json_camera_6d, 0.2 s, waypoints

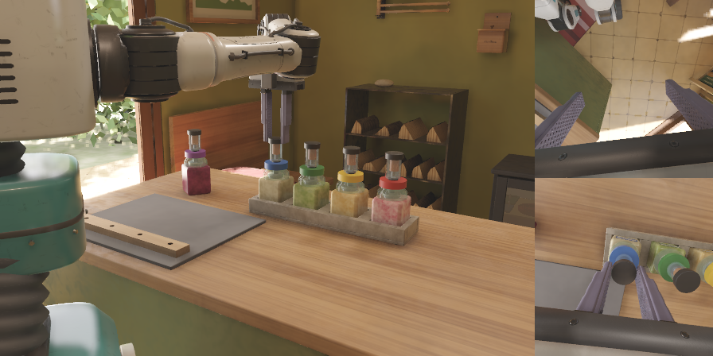R 22 -100 1281, 0 96 27, 84 14 -52, 37. L -668 -80 849, 0 96 27, -94 9 -33, 128. Base. Camera 439, 0 -96 -27
{"right": {"position": [0.022, -0.100, 1.281], "rotation": [0.538, -0.227, 0.811, 0.843, 0.143, -0.519], "gripper": 0.037}, "left": {"position": [-0.668, -0.080, 0.849], "rotation": [0.343, 0.252, -0.905, -0.939, 0.092, -0.330], "gripper": 0.128}, "base": [0.000, 0.000, 0.000]}

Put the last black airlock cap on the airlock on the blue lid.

{"right": {"position": [0.022, -0.100, 1.281], "rotation": [0.539, -0.228, 0.811, 0.842, 0.147, -0.519], "gripper": 0.049}, "left": {"position": [-0.668, -0.080, 0.849], "rotation": [0.343, 0.252, -0.905, -0.939, 0.092, -0.330], "gripper": 0.128}, "base": [0.000, 0.000, 0.000]}
